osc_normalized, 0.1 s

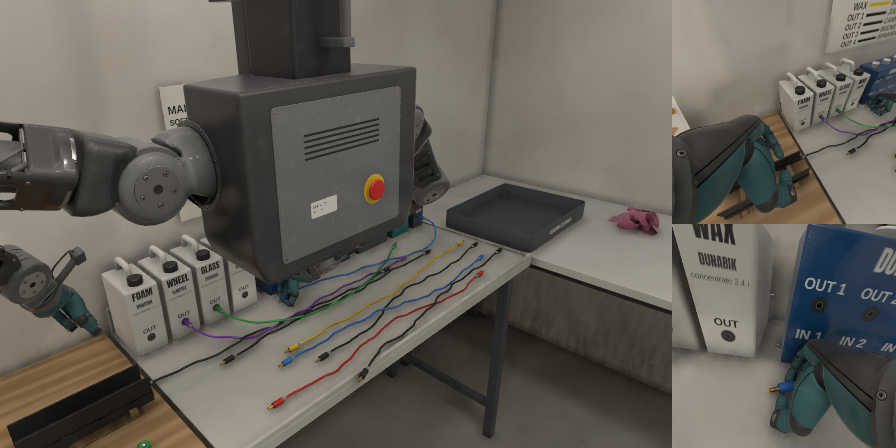R 464 -260 -3, 11 38 -92, 97 -25 2, 11, tips 18 28 106, 17 66 108, 6 43 74, -10 40 68. L 299 285 256, -20 -41 -89, -98 10 17, 10, tips 17 -29 106, 18 -65 108, 7 -44 74, -10 -40 66. Base. Camera -588 479 789, 68 -62 -39, -69 -73 -3

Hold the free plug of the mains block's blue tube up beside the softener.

[0.000, 0.000, 0.000, 0.000, 0.000, 0.000, 0.69, -0.006, -0.012, 0.004, 0.004, 0.007, -0.001, -0.006, 0.003, 0.007, 0.000, 0.000, 0.000, 0.000, 0.000, 0.000, 0.000, 0.000, 0.000, 0.79, 0.000, 0.000, 0.000, 0.000, 0.000, 0.000, 0.000, 0.000, 0.000, 0.000, 0.000, 0.000, 0.000, 0.000, 0.000]
